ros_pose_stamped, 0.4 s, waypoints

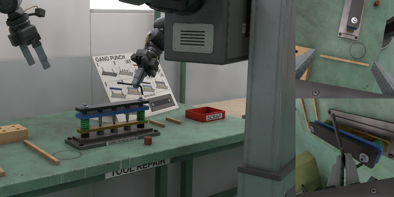R 445 -118 1047, -2 69 -72, 3 -72 -70, 5. L 562 232 1144, -13 -38 -91, -95 32 0, 110. Base. Camera -500 1135 1293, 57 -80 -19, -81 -58 1
right_pose: {position: {x: 0.4454, y: -0.1185, z: 1.0468}, orientation: {x: -0.927, y: -0.017, z: 0.004, w: 0.375}}
right_gripper: {position: 0.0054}
left_pose: {position: {x: 0.5622, y: 0.2319, z: 1.1438}, orientation: {x: 0.572, y: -0.794, z: 0.121, w: 0.169}}
left_gripper: {position: 0.1100}
base: {forward: 0.0000, left: 0.0000, turn_left: 0.000}

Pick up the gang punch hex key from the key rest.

right_pose: {position: {x: 0.4508, y: -0.1141, z: 1.0398}, orientation: {x: -0.926, y: -0.012, z: -0.001, w: 0.377}}
right_gripper: {position: 0.0000}
left_pose: {position: {x: 0.5622, y: 0.2320, z: 1.1437}, orientation: {x: 0.572, y: -0.794, z: 0.121, w: 0.169}}
